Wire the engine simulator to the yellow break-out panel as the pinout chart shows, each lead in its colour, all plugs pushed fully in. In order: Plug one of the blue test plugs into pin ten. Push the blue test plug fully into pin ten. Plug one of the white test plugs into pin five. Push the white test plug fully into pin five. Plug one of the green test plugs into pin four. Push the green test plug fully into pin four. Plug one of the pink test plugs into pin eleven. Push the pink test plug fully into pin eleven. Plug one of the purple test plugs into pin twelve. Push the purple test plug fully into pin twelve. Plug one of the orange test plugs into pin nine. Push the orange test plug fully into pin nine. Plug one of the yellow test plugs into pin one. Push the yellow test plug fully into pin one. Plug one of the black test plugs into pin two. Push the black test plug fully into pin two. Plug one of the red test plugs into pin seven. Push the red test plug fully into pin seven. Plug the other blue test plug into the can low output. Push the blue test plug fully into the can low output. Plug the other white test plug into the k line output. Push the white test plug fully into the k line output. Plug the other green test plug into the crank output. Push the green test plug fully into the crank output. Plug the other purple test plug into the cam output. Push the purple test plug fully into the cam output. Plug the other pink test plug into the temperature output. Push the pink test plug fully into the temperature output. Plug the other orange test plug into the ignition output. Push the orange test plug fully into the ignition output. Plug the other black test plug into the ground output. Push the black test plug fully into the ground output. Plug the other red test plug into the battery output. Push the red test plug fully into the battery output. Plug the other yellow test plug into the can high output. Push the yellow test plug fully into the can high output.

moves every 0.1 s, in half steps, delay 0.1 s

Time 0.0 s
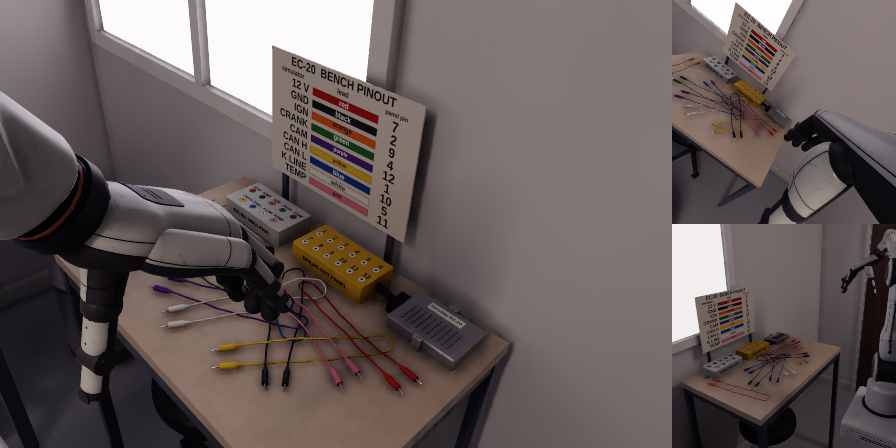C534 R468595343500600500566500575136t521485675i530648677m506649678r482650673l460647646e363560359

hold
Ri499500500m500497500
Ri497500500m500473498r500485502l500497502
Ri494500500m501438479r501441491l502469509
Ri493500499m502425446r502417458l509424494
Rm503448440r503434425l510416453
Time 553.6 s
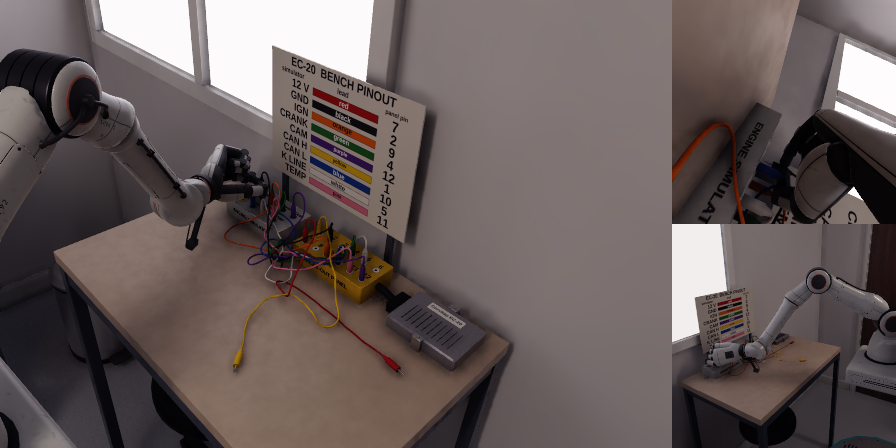C534 R467671542584525548451499587000t524553655i528578657m509564589r485561579l468559572e413571419

R500508498t502516492i502484491
R502508500t503519490i502482489
R502510498t504522488i499480487
R500506498t506525486i499478486
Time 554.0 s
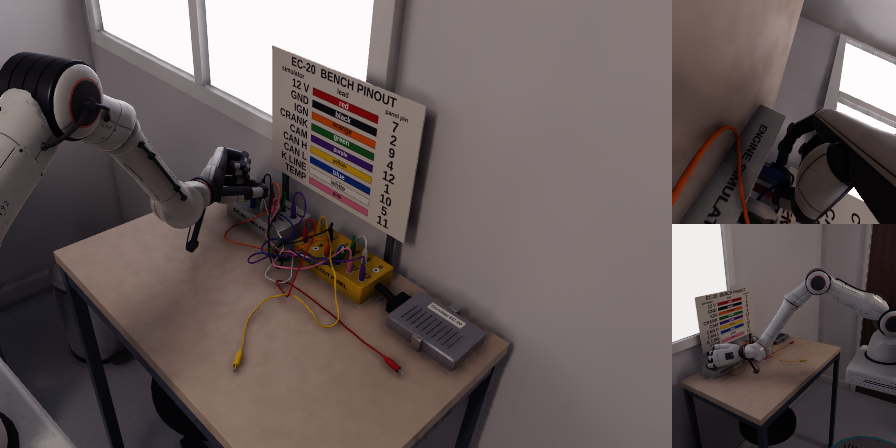C534 R467673542584525548451499587000t522553655i532577657m509564589r485561579l468559572e413572419

R498504498t508527484i506474482
R497504494
R498504492
R501504494
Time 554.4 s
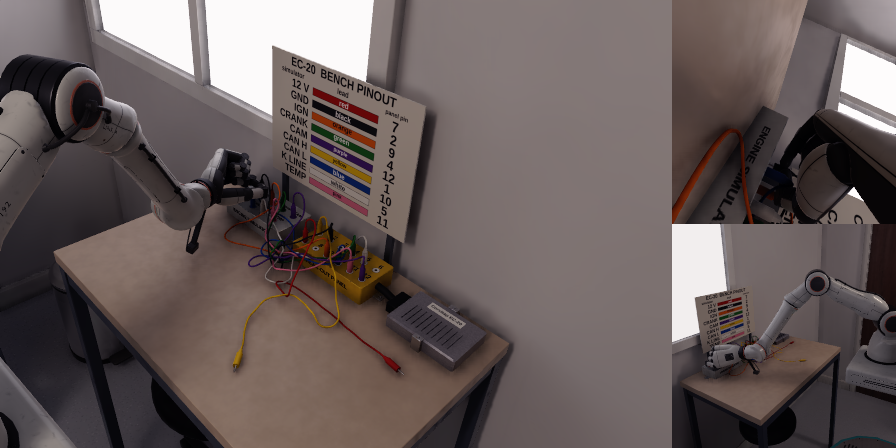C534 R467674542584525548451499587000t521554655i526578658m509564589r485561579l468559572e413573420

R503504493
R501504496
hold
hold
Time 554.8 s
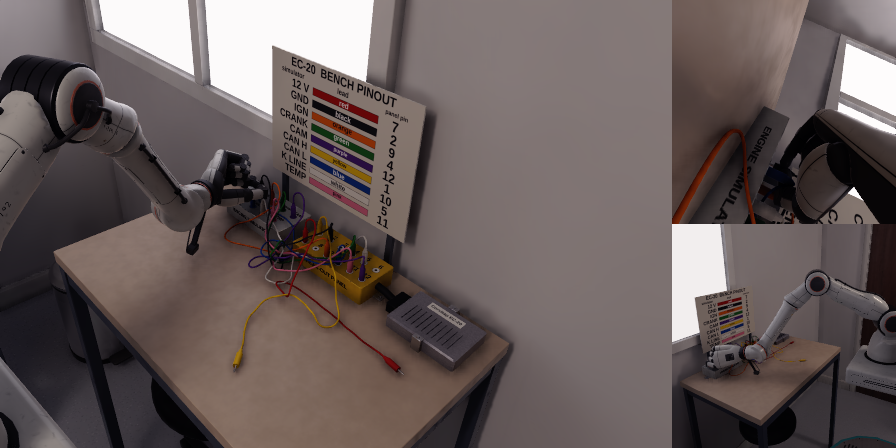C534 R467674542584525548451499587000t521554655i526578658m509564589r485561579l468559572e414573420

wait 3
R501502496
R501500496
R503502495
hold
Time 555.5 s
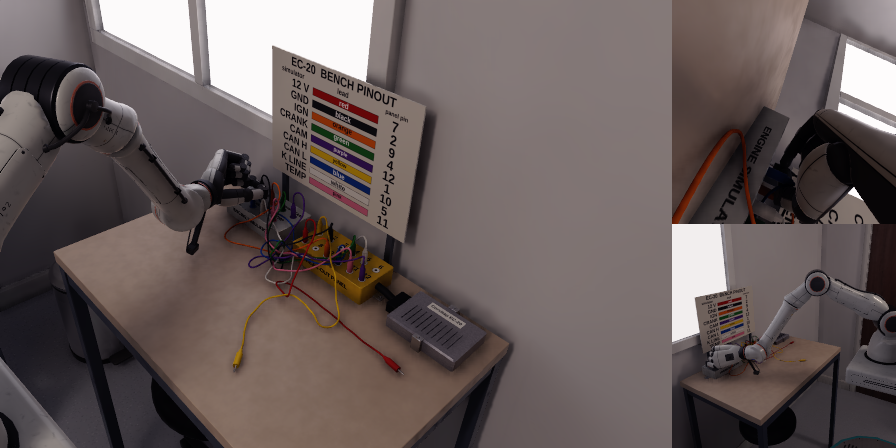C534 R467674542584525548451499587000t521554655i526578658m509564589r485561579l468559572e414573420

R502506498
R497508496500500498500
R497508494
R498510490
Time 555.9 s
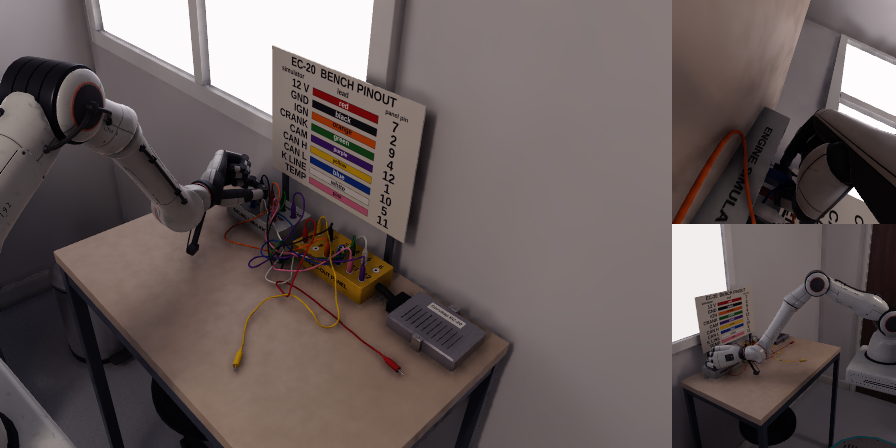C534 R467674542584524548451499587000t521554655i526578658m509564589r485561579l468559572e414573420

R500512490
R504512491
R503508495
hold
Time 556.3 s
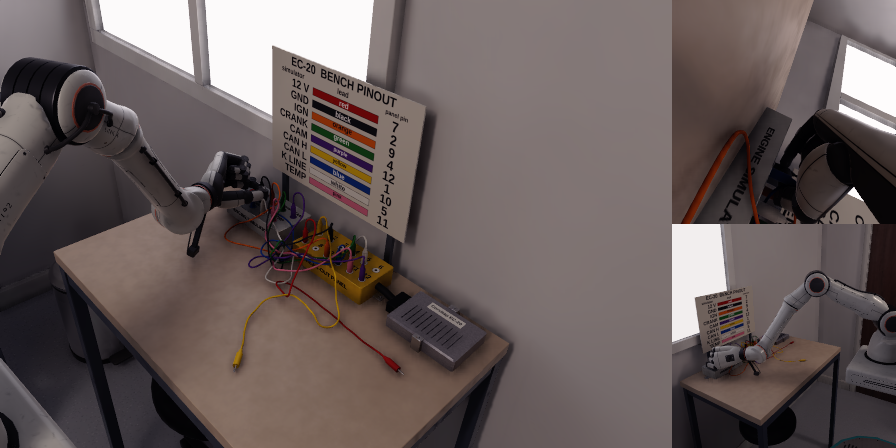C534 R467675542584524548450499587000t521554655i526578658m509564589r485561579l468559572e414574420

hold
R499502496t507527485i506474482
R500498498500500500500t506520489i504481487m500500503r500499502l501499502
R500498498502500500500t504506496i501495495m500498510r500497509l501498504
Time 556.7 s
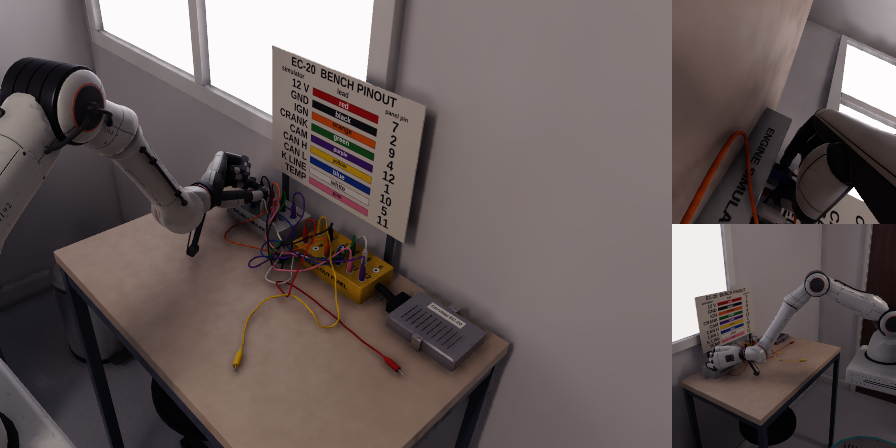C534 R467675542584525548451499587000t521554655i526578658m509564589r485561579l468559572e414574420

R500496498500500502500t503497499i499505498m500497512l501497509
R504486499492500514500t503495500i499507499m500499507r500498510l501498506
R506474501486500525500t503495501i499506500m499500503r500499507
R508468500483500530500m499500503r500500503l501500502
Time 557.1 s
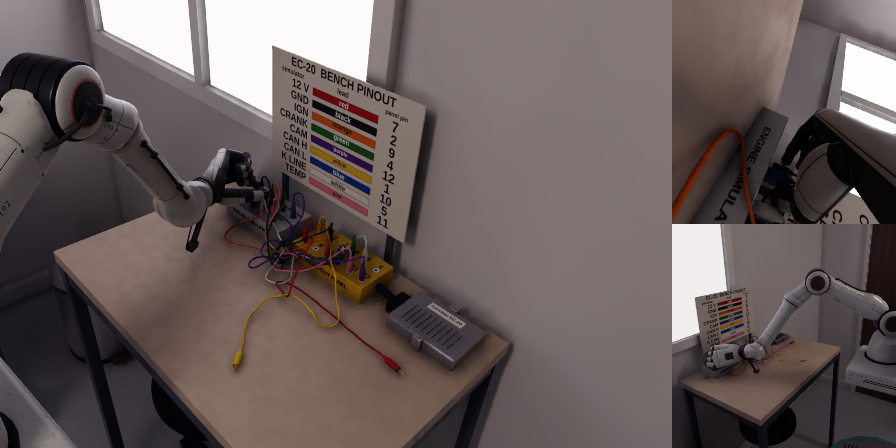C534 R467673542581535547451499587002t524549654i525584656m509562600r486557592l469556580e414569418

R506474499483500530500t500499500i500500501m500500503r500500502l501500502
R506482499488500521500t500501500i500499500m500500503l500500503
Rm500501503
Rl501500502
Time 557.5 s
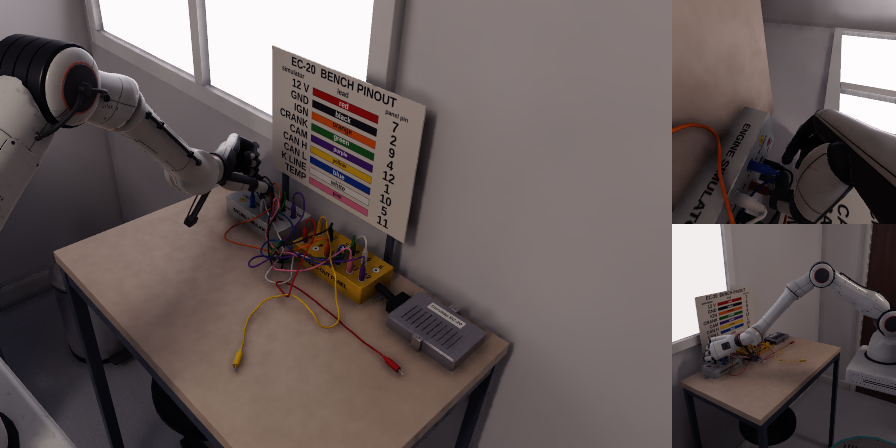C534 R468671542575550543451500587003t525549655i525585657m509561604r486557594l469556583e415565414

Rt499503500i500497500
Rt499505500i500495500
Ri501495500
Rt500504500i501495500
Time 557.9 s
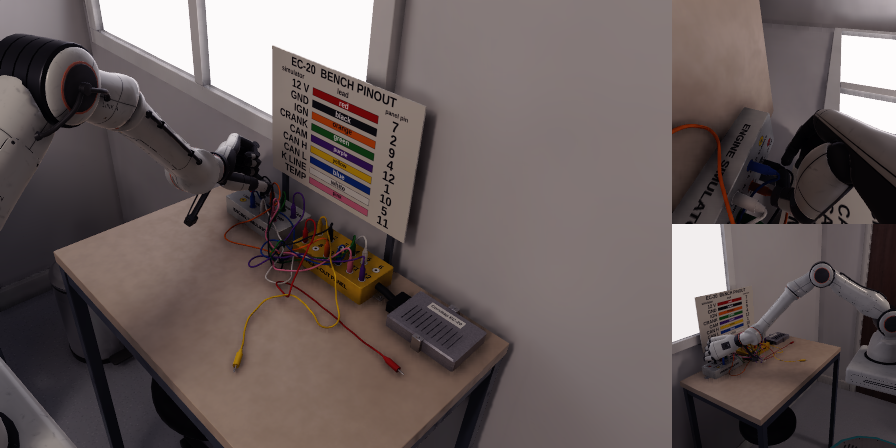C534 R468671542575550543451500587000t524553655i526581657m509562605r486557594l470556584e415565414

Rt500503500i500495500
Rt500498500i500495500
Rt502509495i502491495m500500498r500500498l500500499
Rt503520489i504482488m500499495r500500496l500500496
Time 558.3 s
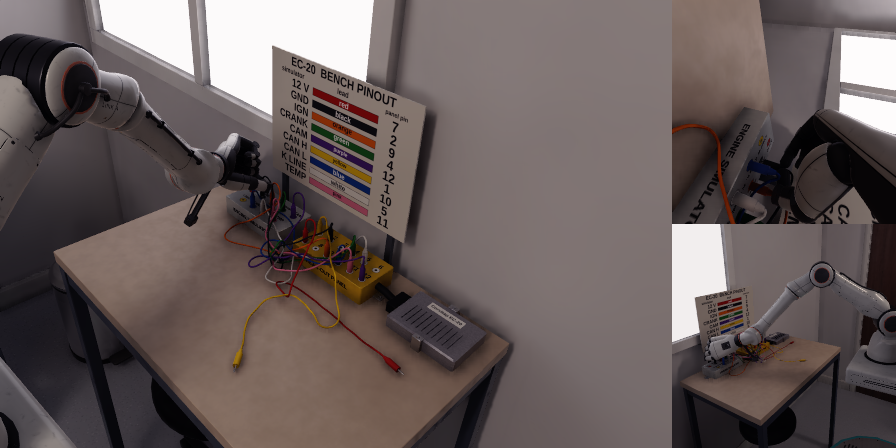C534 R468671543575550543451500587000t524553655i526576657m509562605r486557594l470556584e415565414

Rt504527484i505476483r500500496l501500496
Rm500500495r500500496l501501496
R499498496m500500495r500500496l501501496
Rt503523487i504479486m500500496r500501496
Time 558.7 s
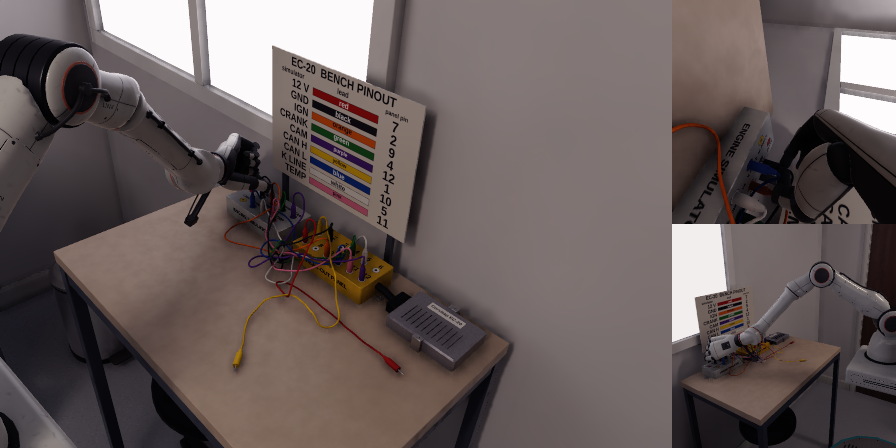C534 R468671542575550543451500587000t524555655i526576657m509562598r486557588l470557579e415565414

Rt502519490i503483489m500500496r500501496l500501497
Rt502515493i503487492m500500496r500501496l500501497
R499504496t502516492i502485491m500500496r500501496l500501497
R498512492t502518490i501482489m500500496r500501496l500501497
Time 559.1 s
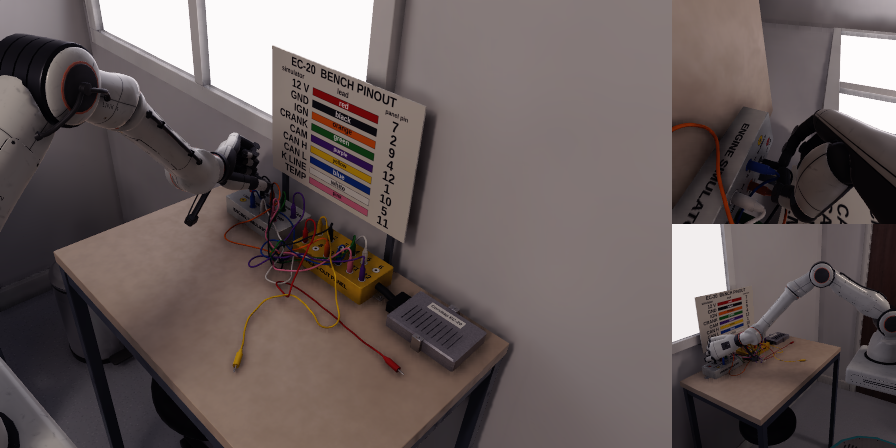C534 R468670543575549543451499587000t525555655i531578658m509562592r486558583l470558575e415565414

R498526490t502520489i500480487m500501497r500501497
R498534490t504523487i502478485m500502498r499502498l500501498
R498542492t506525485i505476484
R500550490t507526485i506475484r499502499
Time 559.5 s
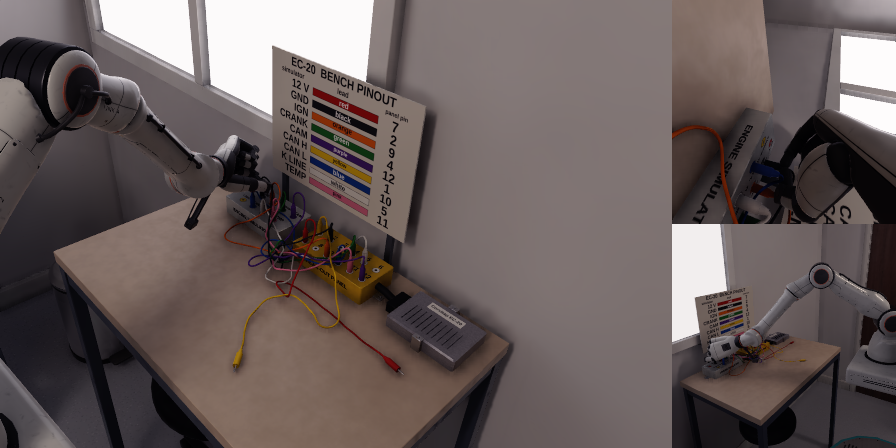C534 R468672543576549544450499587000t521556654i526577656m509563589r486560580l469559572e416566416

R499554486r500502499
R498554488
hold
R499554486
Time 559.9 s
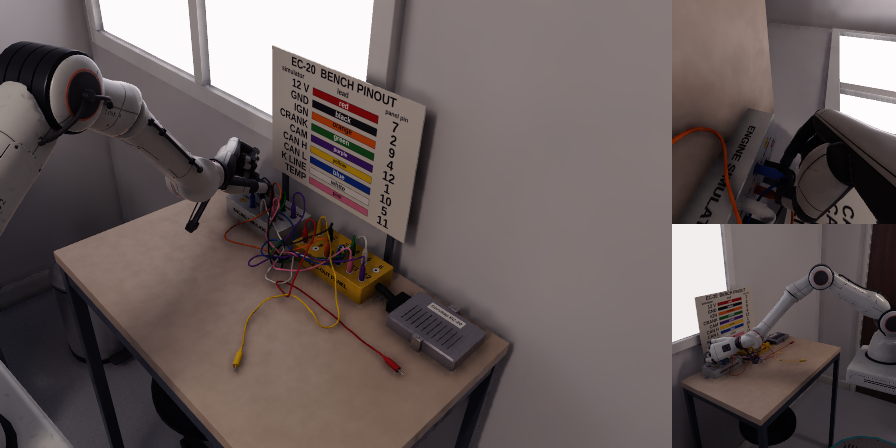C534 R468673543575548545450497587000t520556654i526576656m509564589r486561579l469560572e416567416

hold
R500552488
R500536488
R500518490
R500504492
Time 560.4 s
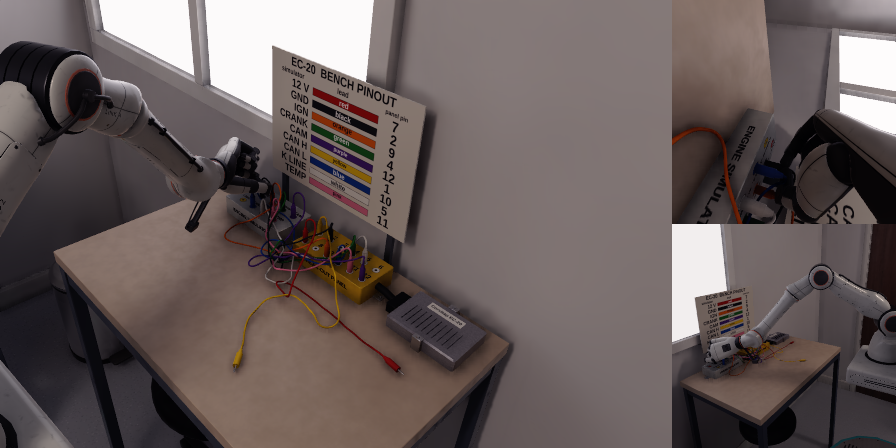C534 R468673543575549544450498587000t520556654i526577656m509564589r486561579l469560572e416567415

R500492492t507525485i505476484l500500501
R501490494t506518490i504483489m500500503r500499502l501499502
R499490494t504503496i501497496m500500506r500497509l501498504
Rt502493500i499507500m500497511r500498509l501497510
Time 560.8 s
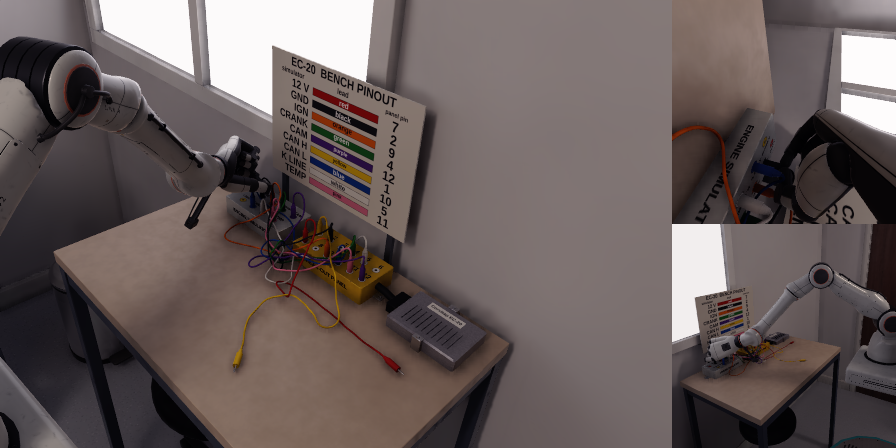C534 R468672543575550543451500587000t522556655i526577657m509563591r486560581l469559573e416565415

R499492496t502492500i499508500m499499512r500499506l501498506
Rt500492501i499508501r500500503l500499503
Rt500497500i500503500m500500503r500500503l500500502
Rm500500502
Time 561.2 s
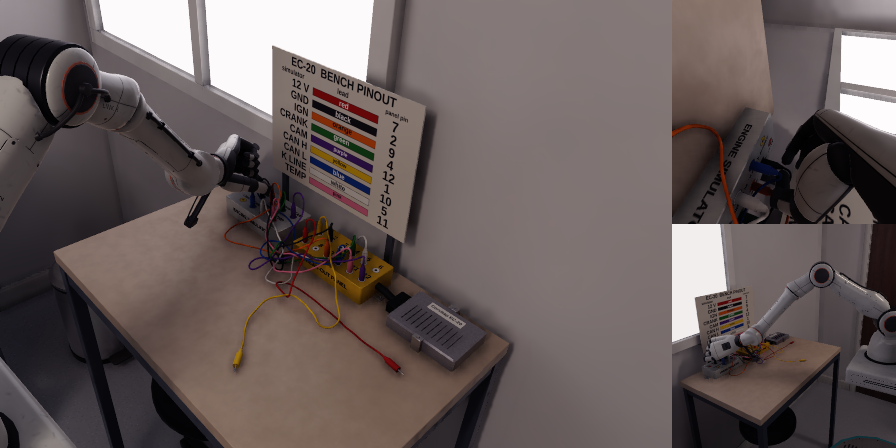C534 R468671542575550543451500587005t524548655i525586657m509562604r486558589l469556581e415565414

Ri500499500r500500503l501500502
Rr500499502l501500502
R499496496r500499502
R495490495
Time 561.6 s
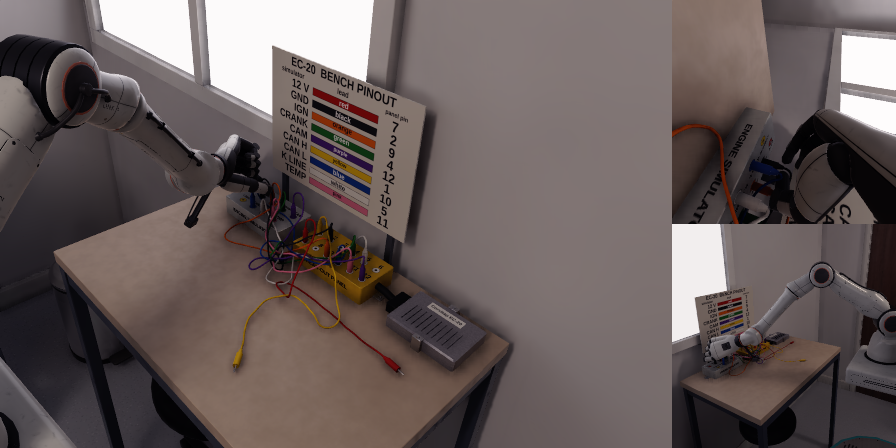C534 R468671542575550543451500587004t524548654i525586657m509562605r486558593l470556584e415565414

R488480492l500499501
R479466486502498500500
R473458477502494502500
R468450463505492503500
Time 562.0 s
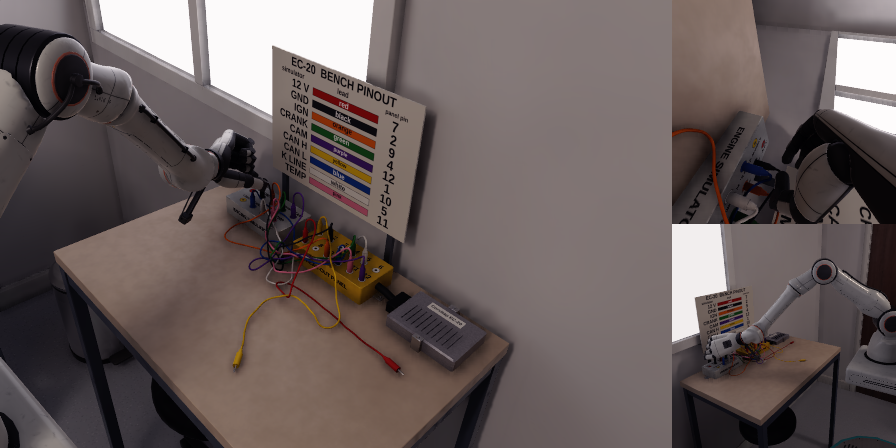C534 R463665540574550545449499586004t524548654i525586657m509562605r486557594l469555585e413559411

R471448444505490505500
R477456423503488507500
R487466403502488510500
R501480388500492512500
